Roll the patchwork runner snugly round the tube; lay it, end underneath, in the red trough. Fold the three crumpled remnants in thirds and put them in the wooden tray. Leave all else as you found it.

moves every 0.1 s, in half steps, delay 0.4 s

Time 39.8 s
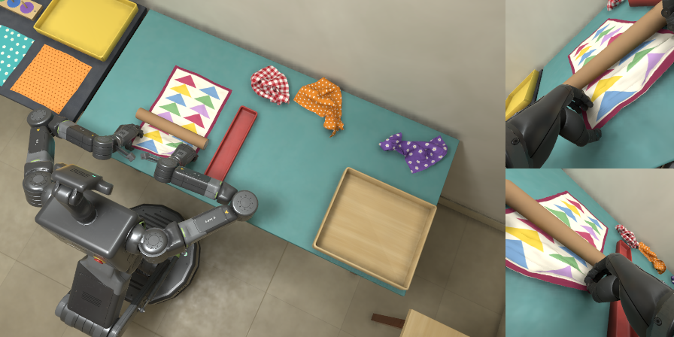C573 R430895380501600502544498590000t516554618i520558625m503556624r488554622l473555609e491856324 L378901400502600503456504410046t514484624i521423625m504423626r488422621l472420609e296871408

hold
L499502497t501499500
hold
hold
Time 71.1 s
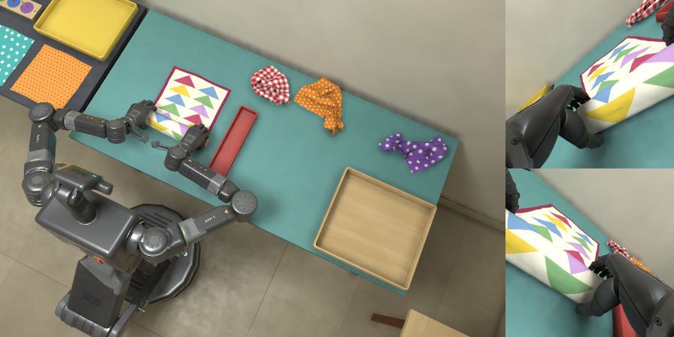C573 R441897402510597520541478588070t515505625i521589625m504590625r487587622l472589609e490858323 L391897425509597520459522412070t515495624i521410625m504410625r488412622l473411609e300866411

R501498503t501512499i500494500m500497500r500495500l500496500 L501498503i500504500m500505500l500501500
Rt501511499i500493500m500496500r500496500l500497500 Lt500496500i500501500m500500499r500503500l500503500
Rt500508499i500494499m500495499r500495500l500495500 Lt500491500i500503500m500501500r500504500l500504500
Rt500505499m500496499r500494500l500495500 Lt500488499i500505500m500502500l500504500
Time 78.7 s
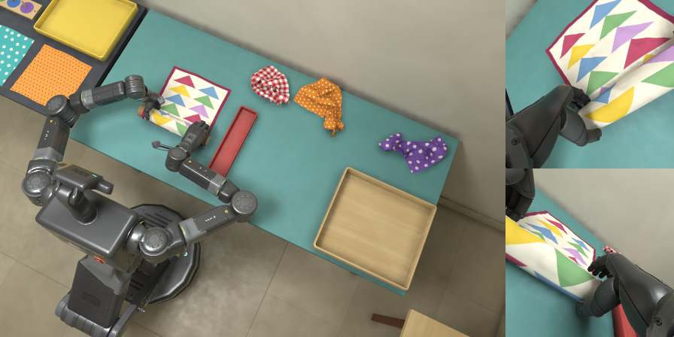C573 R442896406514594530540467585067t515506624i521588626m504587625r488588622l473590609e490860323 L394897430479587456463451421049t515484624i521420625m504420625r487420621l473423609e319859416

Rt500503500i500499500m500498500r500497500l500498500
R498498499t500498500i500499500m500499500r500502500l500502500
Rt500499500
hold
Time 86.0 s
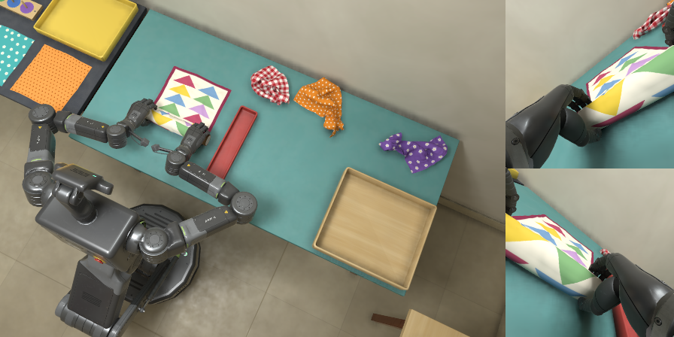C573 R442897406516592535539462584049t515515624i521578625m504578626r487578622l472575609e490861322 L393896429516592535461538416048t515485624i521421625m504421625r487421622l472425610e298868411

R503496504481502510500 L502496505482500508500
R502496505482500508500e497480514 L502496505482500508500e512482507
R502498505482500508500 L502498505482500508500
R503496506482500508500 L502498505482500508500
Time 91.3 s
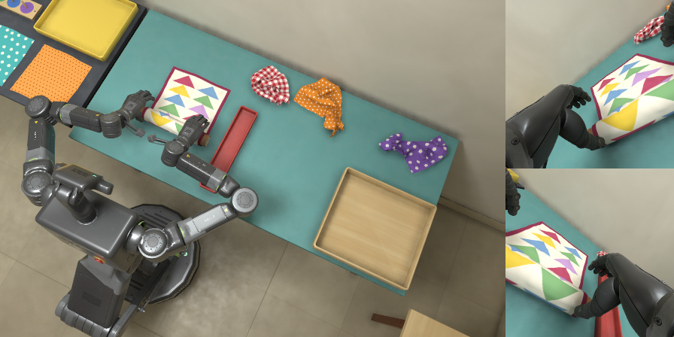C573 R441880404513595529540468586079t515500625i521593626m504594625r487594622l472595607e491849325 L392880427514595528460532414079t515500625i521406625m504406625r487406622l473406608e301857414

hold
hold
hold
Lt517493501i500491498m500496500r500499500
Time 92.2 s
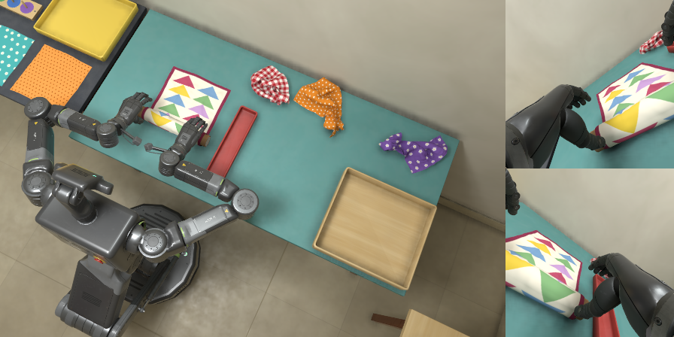C573 R441877402519590540538456581080t515500625i521594626m504594625r488595622l472595607e491850324 L391878425519590540462544419079t519499625i521404625m504405625r487405622l473407608e299859413

Lt482479487m500491491r499492492l495490489
Lt490494498i500498497r499495495l498496495
Lt495498499l499499498
Rt517507501i501508498m500504500r500501500 Lt498499500l500499498
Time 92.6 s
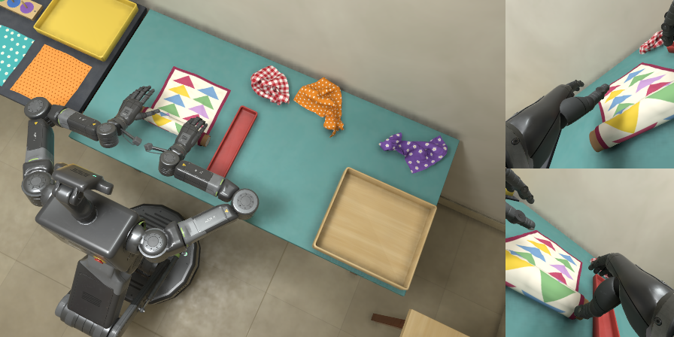C573 R441877402519590540538456581080t515500625i521594626m504594625r488595622l472595607e491850324 L391877425519590540462544419043t575417587i526363604m504356611r484365607l465388597e299859414

Rt545534495i502521493m500514499r499510499l499503499
Rt555561478i504537481m500535494r498524495l497507497
Rt535578460i505537476m501545485r496540482l492518488
Rt497572456i504524482m501536483r496535480l490524481 Lt501500500
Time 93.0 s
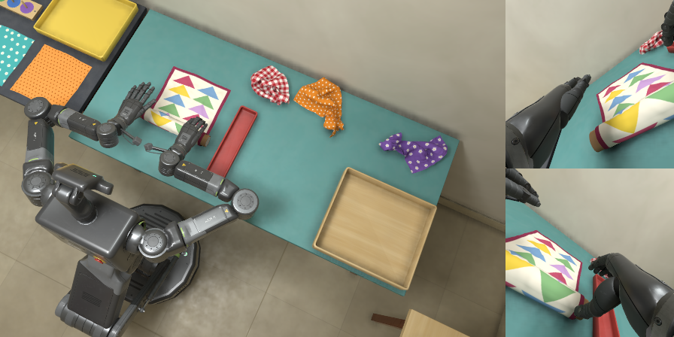C573 R441877402519590540538456581080t515500625i521594626m504594625r488595622l472595607e491850324 L391877425519590540462544419029t556396575i527357597m504347602r482356598l460378586e299859414

Rt482544472m500518487r497518488l492518484
Rt483519489i501505495m500510490r499508492l496509491 Lt499500500
Rt491506497m500507493r499505495l498504496 Lt497499500
Rt495503498 Lt496499500
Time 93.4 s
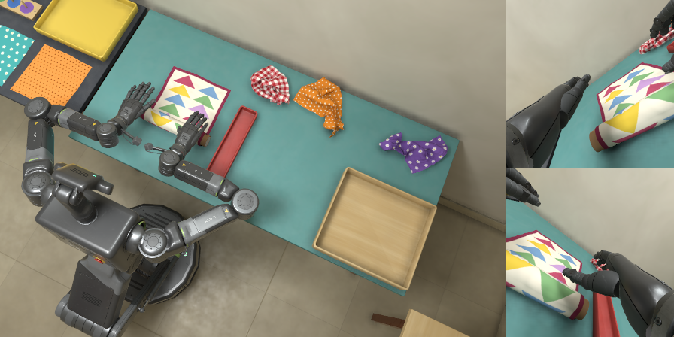C573 R441877402519590540538456581058t576558604i525631609m504630620r485621616l469603603e491850324 L391877425519590540462544419029t556396574i527357596m504347602r482355598l460377585e299859414

Rt497502499r500502498l500500499 Lt499499500
Rl499501498
Rl499502497
Rt501500500
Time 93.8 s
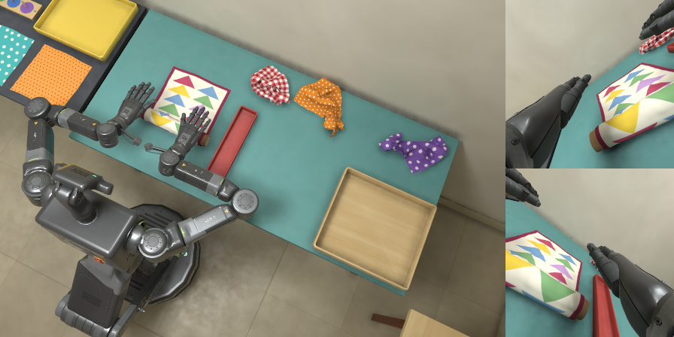C573 R441877402519590540538456581030t558602576i527643598m504652603r483643600l461620589e491850324 L391877425519590540462544419029t556396574i527357596m504347602r482355598l460377585e299859414

L499498497
R495504497501496498500t501500500 L499504493501502498500
R488512493503494499500t499500500 L500512487503506499500
R481524490505490498500t499500500 L501524480504510497500
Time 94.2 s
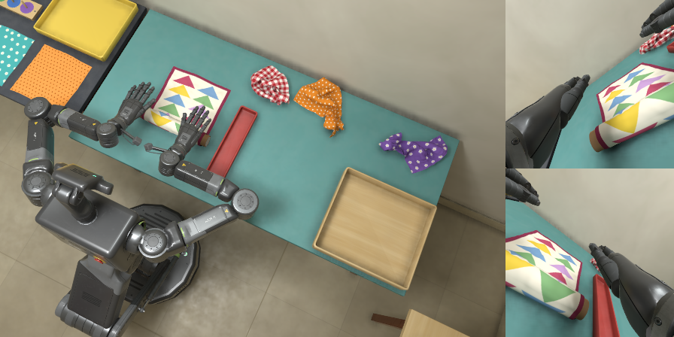C573 R441877402519590540538456581030t556604575i527643597m504654602r482645598l460622586e491850324 L391877425519590540462544419029t555396574i527357596m504347602r482355598l460377585e299859414

R475532487505486498500t499500500 L503532474504514497500e482516491
R474538486505484498500 L502536471505516496500e479516489
R475538484505484498500 L502536471506516497500
R476536485506484497500 L501536473506516497500
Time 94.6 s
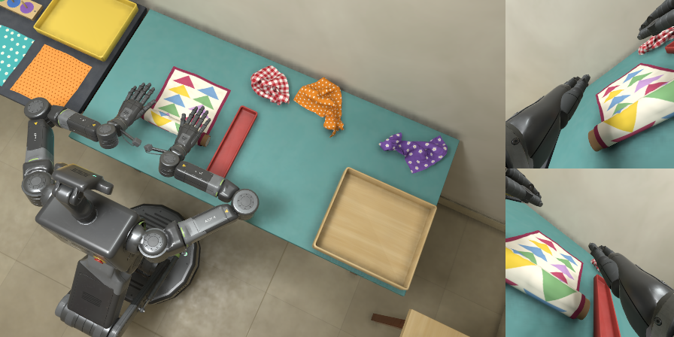C573 R440879402518589541536455582030t556604574i527643597m504654602r482645598l460623585e492851323 L391879424520589540461545420029t555396574i527357596m504347602r482355598l460377585e299860413

R478534486506484497500e503518481 L502536476506516497500
R481534490505488498500e502516488 L500534479504512497500
R485532490504492500500 L501532482
R489530492 L500530487500504500500
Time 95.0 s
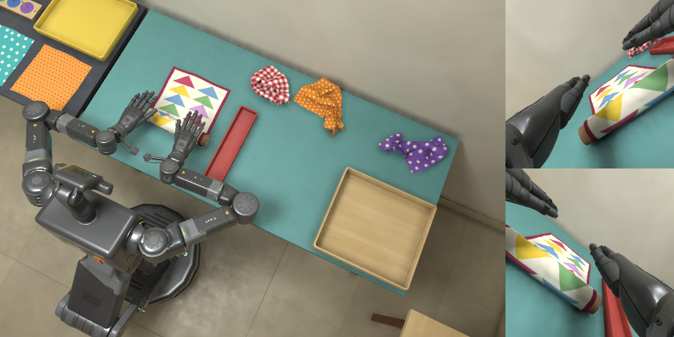C573 R435886399515588546527452583030t555604574i527643597m504654602r483645598l460623585e492856321 L392886420526587541454548425029t555396574i527357596m504347602r482355598l460377585e295863411

R493526492 L500526491
R494526494 L498524492
R496526495 L497524494
R496524495 L498526495
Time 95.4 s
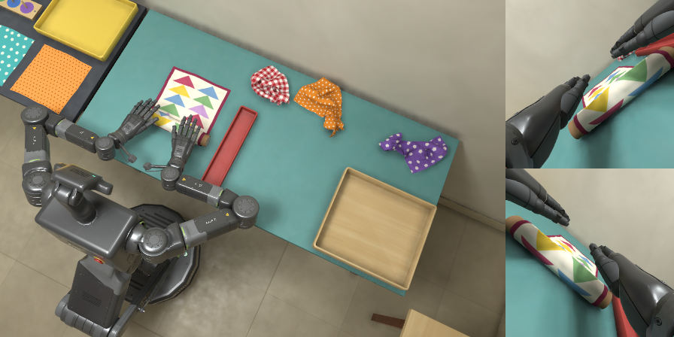C573 R431893397512586550519448583030t555604574i527643597m504654602r483645598l460623585e492860318 L393893415530586541449551431029t555396574i527357596m504347602r482355598l460377585e292867409

R498524495 L498526495
R498522495 L498522495e500508496
R498520495 L497520496e499506497
R497514496 L497514496e501504498
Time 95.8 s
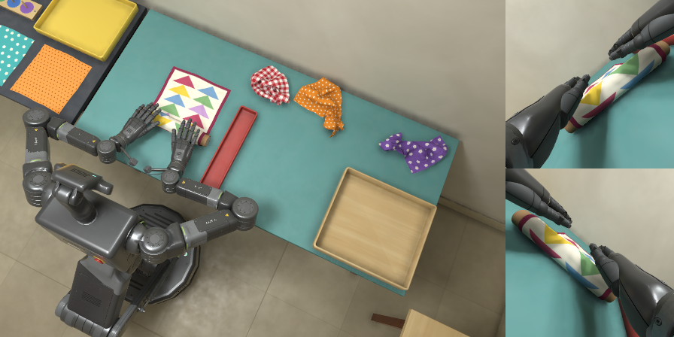C573 R430898396512586550519448583030t555604574i527643597m504654602r483645598l460623585e491864318 L393898414531586541448551431029t555396574i527357596m504347602r482355598l460377585e291871407

R499510497 L497510496
hold
hold
hold
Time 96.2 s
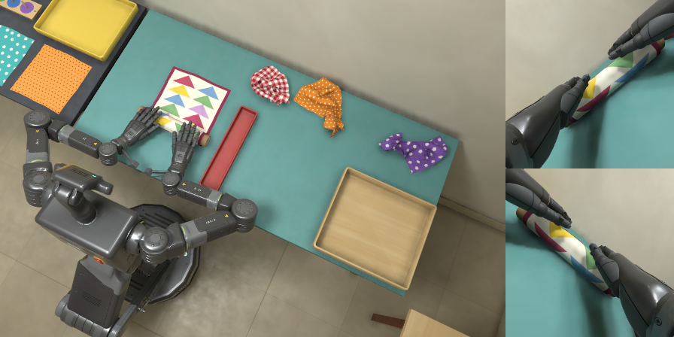C573 R429903396512586551519448583030t555604574i527643597m504654602r483645598l460623585e491867317 L392903413531586541448551431029t555396574i527357596m504347602r482355598l460377585e291873406

R499500497 L501500498
R498502499 L501502498
L501504498
R498500499499500502500 L498506499
R499500497 L498504499501500498500
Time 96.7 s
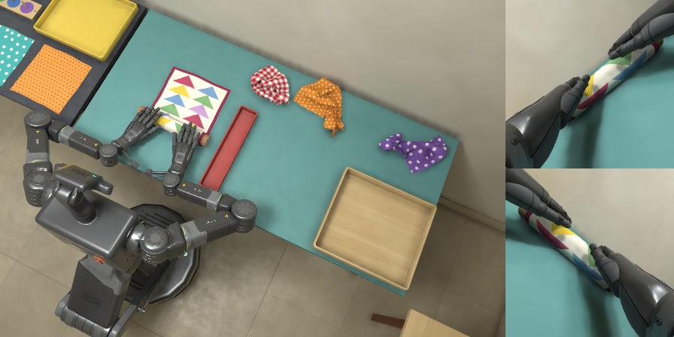C573 R429905396512586550519448583030t555604574i527643597m504654602r483645598l460623585e490868316 L392905413531586541448551431029t555396574i527357596m504347602r482355598l460377585e290873406

L498502499
hold
hold
L500500500
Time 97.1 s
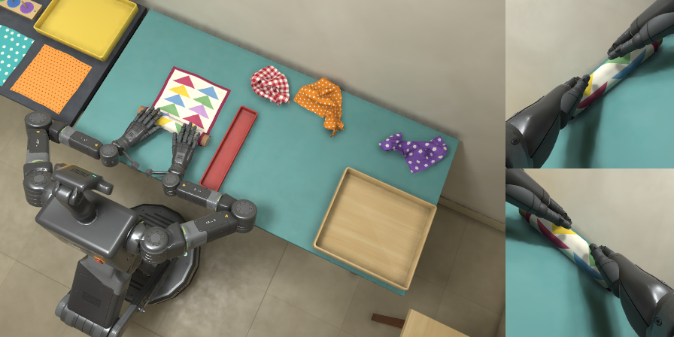C573 R429905396511586550519448584030t555604574i527643597m504654602r483645598l460623585e490868316 L392906413531586541448551431029t555396574i527357596m504347602r482355598l460377585e290874406

hold
L499500497
hold
hold
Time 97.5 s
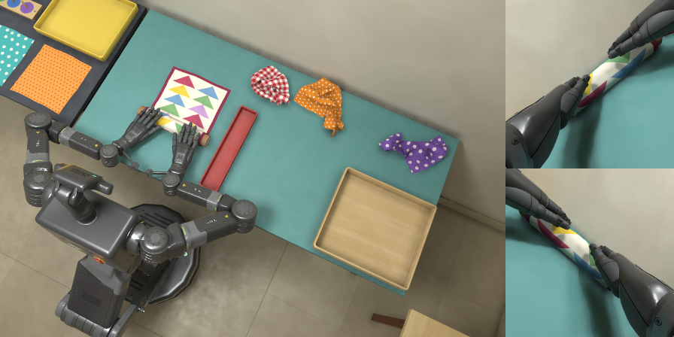C573 R429905395511586550519449584030t555604574i527643597m504654602r483645598l460623585e490868316 L392906413531586541449552432029t555396574i527357596m504347602r482355598l460377585e290874405

hold
R500500500 L500498500
R503500504 L503500504
R503498506 L502500508
R505498512 L505500512
R506498514 L507500513
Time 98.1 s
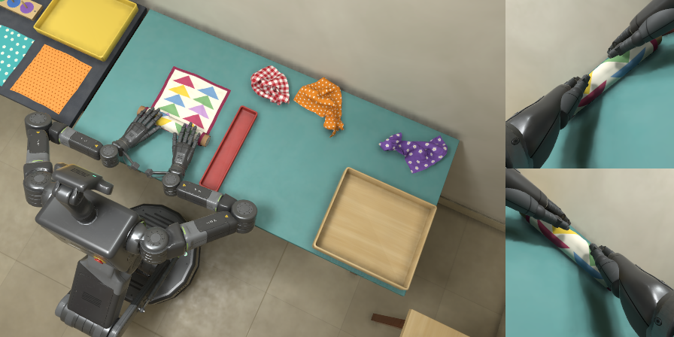C573 R429905395511586550519449584030t555604574i527643597m504654602r483645598l460623585e490868316 L392907413531586541449552432029t555396574i527357596m504347602r482355598l460377585e290875405

R506500514 L507502513
R507498513 L506502514
R507498513 L506502514
R506498514 L509500514
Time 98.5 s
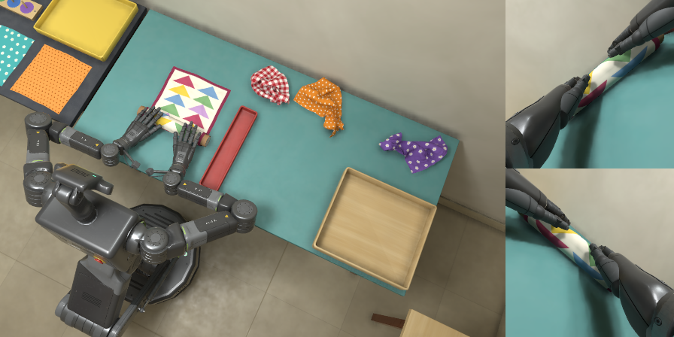C573 R430906397511586550519449584030t555604574i527643597m504654602r483645598l460623585e490868316 L393907415531586541449552431029t555396574i527357596m504347602r482355598l460377585e290874405

R508498515 L509500514
R508498515 L507500513
R507498513 L506502514
R507500513 L506502514t501501501
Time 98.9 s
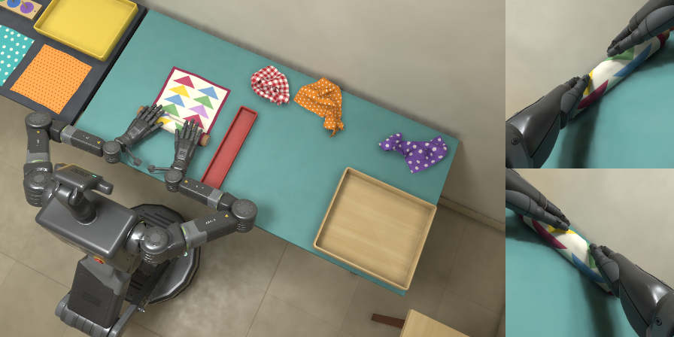C573 R431906400511586550519449584030t555604574i527643597m504654602r483645598l460623585e490868317 L394908418531586541449552432029t555396574i527357596m504347602r482355598l460377585e291874406

R506500514 L506502514
R508498515 L506502514
R508498515 L506502514
R506500514 L506502514t501502503
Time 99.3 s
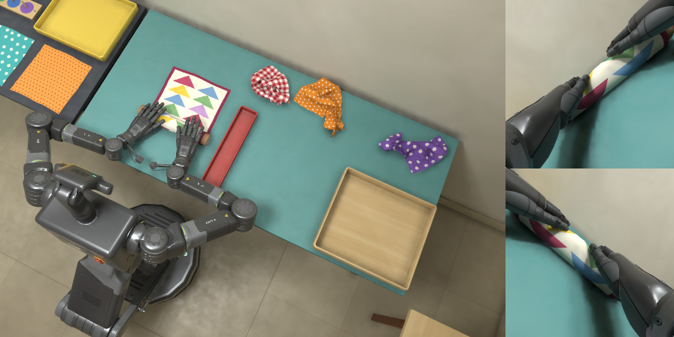C573 R433906403511586550520449584030t555604574i527643597m504654602r483645598l460623585e490867317 L396908421532585541449552432028t555395573i527357596m504347602r482355598l460377585e291874406

R506500514 L506504514
R509498514 L506504514
R509498514 L506504514
R506498514 L506504514t501503503
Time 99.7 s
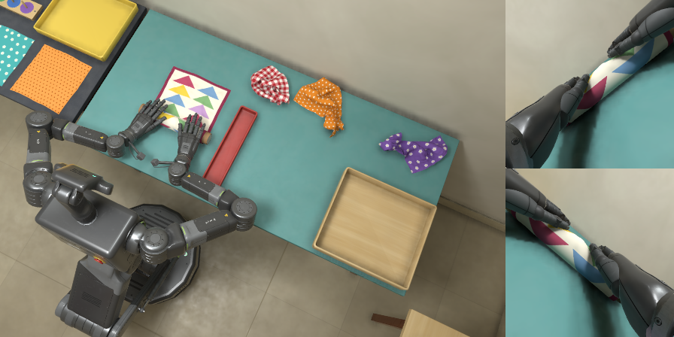C573 R434906406511586550519449584030t555604574i527643597m504654602r483645598l460623585e490867318 L397908424532585541449552432028t555395573i527357596m504347602r482355598l460377585e292874406

R506498514 L506502514
R506498514 L506502514t501503504
R507500513 L506504514
R507500513 L506504514
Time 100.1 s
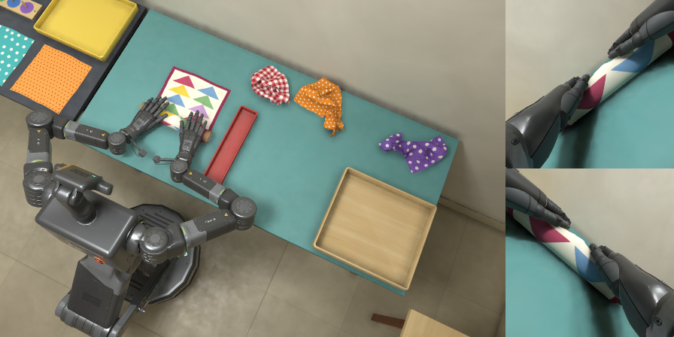C573 R436907409511586550519449584030t555604574i527643597m504654602r483645598l460623585e490867319 L399907427533585541449553432028t556395573i527357596m504347602r482355598l460377585e293873407

R506500514 L506504514
R508500515 L506504514
R508500515 L506504514t500501502
R507500513 L507504513
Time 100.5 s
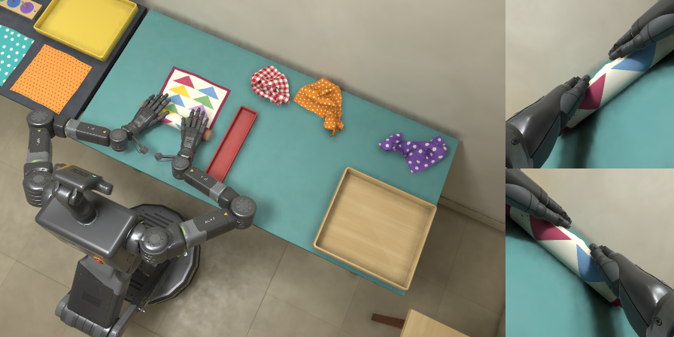C573 R437907413511586550519449584030t555604574i527643597m504654602r483645598l460623585e490867320 L400907430533585541449553432030t556397574i527357596m504347602r482355598l460377585e294873407

R505500512 L505504512
R504500509 L503502511t499500501
R503498506 L501502507
R503498504t501499501 L500502504
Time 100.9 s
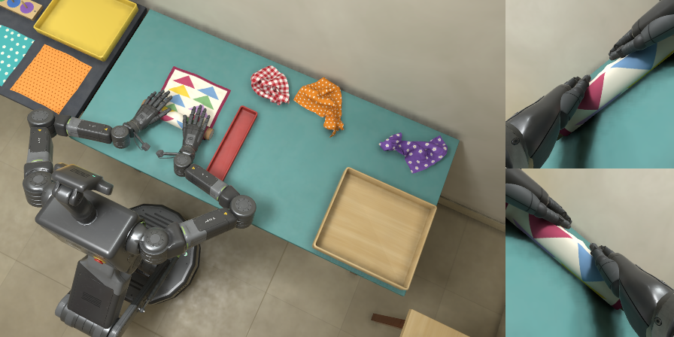C573 R438907416511586550520449584030t555604574i527643597m504654602r483645598l460623585e489867320 L402906433532585541449552432030t556397575i527357596m504347602r482355598l460377585e295872408

Lt500501501
hold
Lt499500500
hold
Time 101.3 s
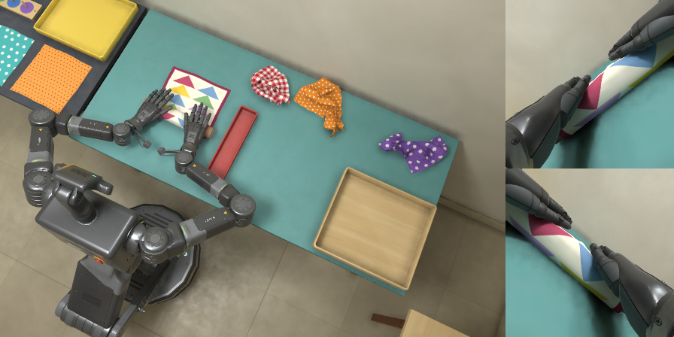C573 R440907418511586550520449584029t555604574i527643597m504654602r483645598l460623585e489866321 L403906435532585541449552432030t556397575i527357596m504347602r482355598l460377585e296872408

Rt501499501
hold
R502500501 L499502502
R503500504t500500501 L502502505t501500500
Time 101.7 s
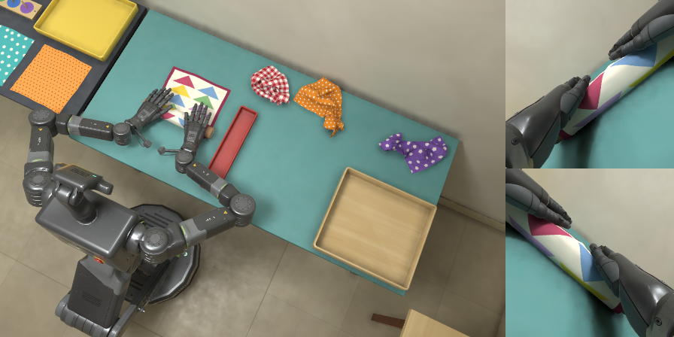C573 R440906418511586550520449584030t555604574i527643597m504654602r483645598l460623585e489866321 L403906436532585541449552432030t555397575i527357596m504347602r482355598l460377585e296872408

R504500509t499500500 L504502509
R505500512t498500500 L505502512
R506498514 L505502512
R506498514t499500501 L506502514
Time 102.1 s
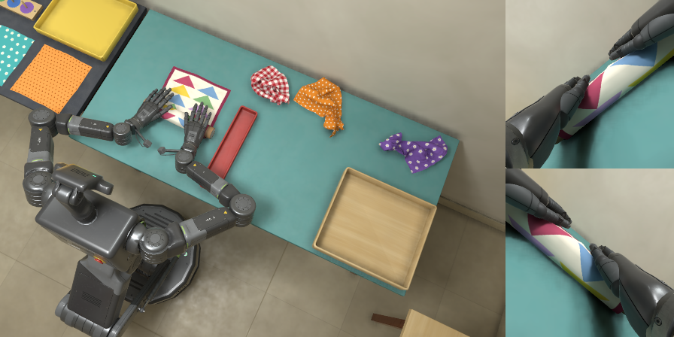C573 R440906418511586550520449584030t555604574i527643597m504654602r483645598l460623585e489866321 L403906436532585541449552432029t555396575i527357596m504347602r482355598l460377585e296872408

R506498514t498501501 L506502514t499500501
R506498514t497501501 L506502514
R508498515t498500500 L504502514
R509498514 L504502514
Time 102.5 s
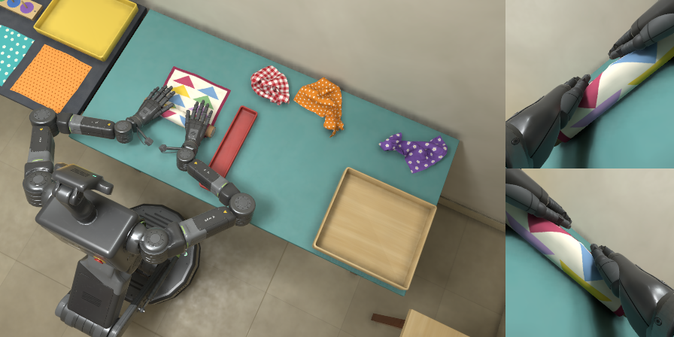C573 R441906421511586550520449584029t553604574i527643597m504654602r483645598l460623585e489866322 L404907439532585541449552432029t556396574i527357596m504347602r482355598l460377585e297872409

R509500514 L504502514
R506500514t499500500 L505502516t501501501
R506500514t501500500 L505502516
R506500514t501500500 L506502514
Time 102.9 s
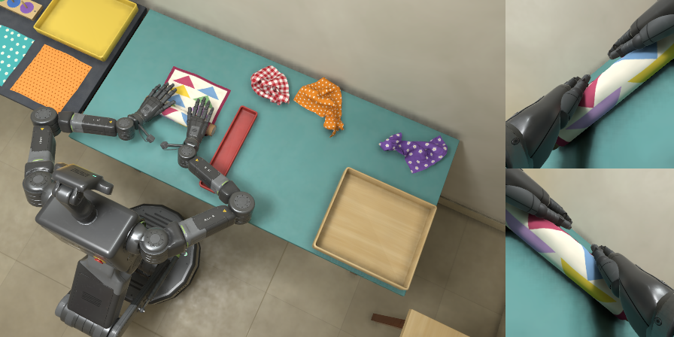C573 R442906424511586550519449584029t551605575i527643597m504654602r483645598l460623585e488866323 L406906442532586541449552432029t556396574i527357596m504347602r482355598l460377585e298871409

R506500514 L506504514
R506500514t499500500 L506504514t500500499
R506500514 L506504514
R506500514 L506504514t499499499
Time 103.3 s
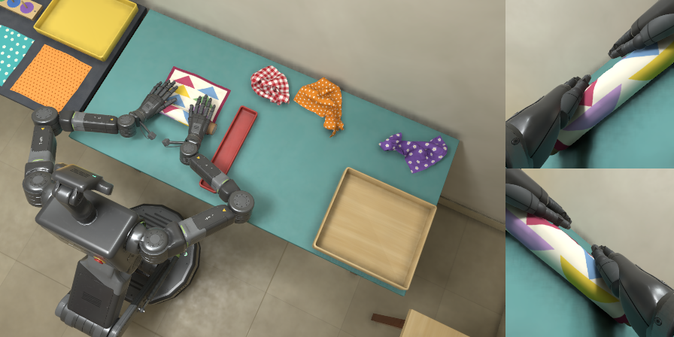C573 R444906427511586550520449584029t551605574i527643597m504654602r483645598l460623585e487866324 L407906445532586541449552432030t557397575i527357596m504347602r482355598l460377585e299871410

R508500515t501500500 L507504513
R506500514 L507502513
R507500513 L504502514
R507500513 L504502514
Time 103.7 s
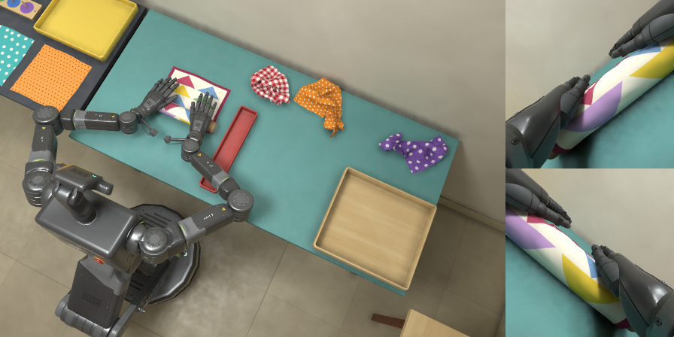C573 R445906430511586550520449584029t550605574i527643597m504654602r483645598l460623585e487865326 L408906448532586541449552431029t556396574i527357596m504347602r482355598l460377585e301871410

R507498513 L504502514
R506498514501500498500 L506502514t499500501
R508498515 L506502514
R508498515 L506502514
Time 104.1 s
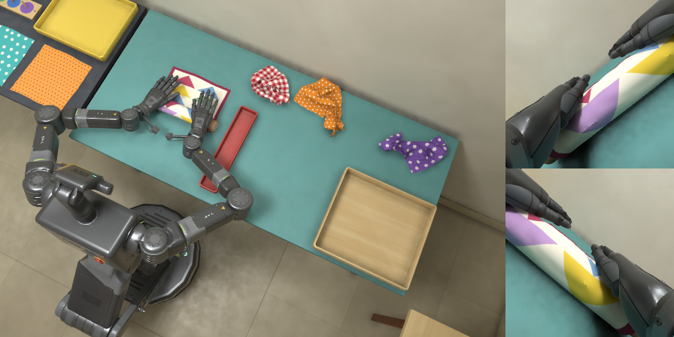C573 R447906433511586550520449584029t551605574i527643597m504654602r483645598l460623585e486865327 L410906451532586541449552431029t556396574i527357596m504347602r482355598l460377585e302870411

R507498513 L504502514t501501500
R503500511 L503500511
R502500508 L502502508t501500500
R502498505 L502502505
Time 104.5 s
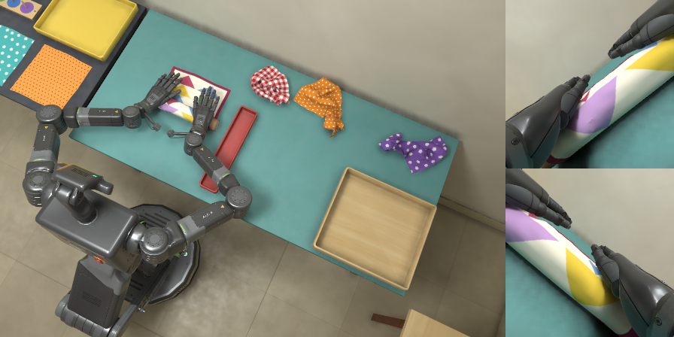C573 R448906436511586550519449584029t551605574i527643597m504654602r483645598l460623585e485865329 L411906454531586541449551431029t555396575i527357596m504347602r482355598l460377585e304870411

hold
L500502500t499500500
hold
Lt499500500
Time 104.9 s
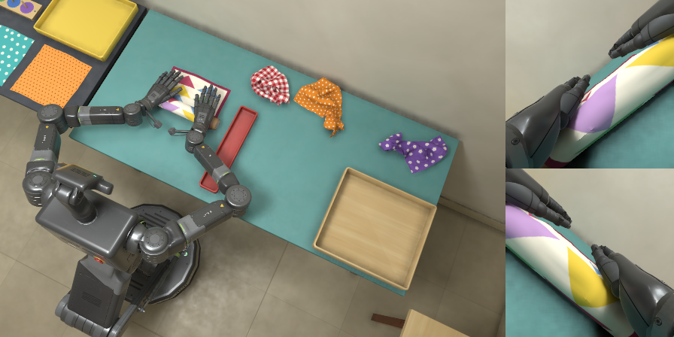C573 R449906438511586550519449584029t551605574i527643597m504654602r483645598l460623585e485865330 L412906456531586541449552431030t556397574i527357596m504347602r482355598l460377585e305870411

hold
hold
hold
L499496497
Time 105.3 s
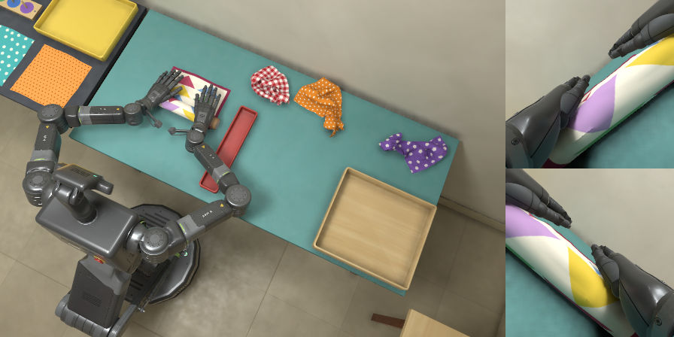C573 R449906439511586550519449584029t551605574i527643597m504654602r483645598l460623585e485865330 L412906456531586541449552431029t555396574i527357596m504347602r482355598l460377585e305870411

L498494495t501500500
L496488491
L492484485
L488484476
